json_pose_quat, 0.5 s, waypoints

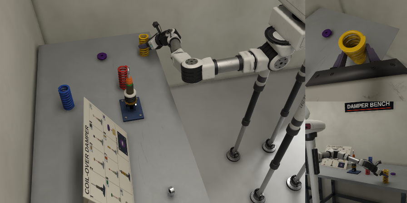R 665 -541 855, 51 -66 -55, -79 -62 1, 54. Base. Camera 1057 861 1937, -20 -65 -73, -95 30 0
{"arm": {"position": [0.665, -0.541, 0.855], "rotation": [0.211, 0.792, -0.383, 0.426], "gripper": 0.054}, "base": [0.000, 0.000, 0.000]}

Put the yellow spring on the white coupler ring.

{"arm": {"position": [0.671, -0.528, 0.891], "rotation": [0.203, 0.796, -0.373, 0.431], "gripper": 0.042}}
